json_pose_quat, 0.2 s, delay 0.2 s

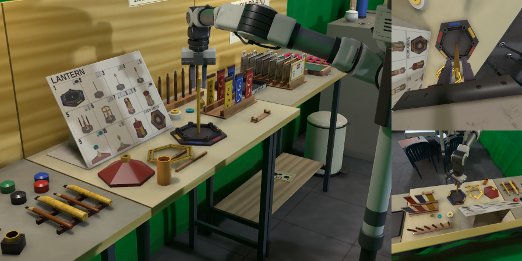R 826 202 187, 0 0 -100, -55 -83 0, 24. Base. Camera -519 1081 677, 78 -50 -38, -54 -84 0
{"arm": {"position": [0.826, 0.202, 0.187], "rotation": [0.002, 0.958, -0.288, -0.001], "gripper": 0.024}, "base": [0.000, 0.000, 0.000]}

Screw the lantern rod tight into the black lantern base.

{"arm": {"gripper": 0.000}}
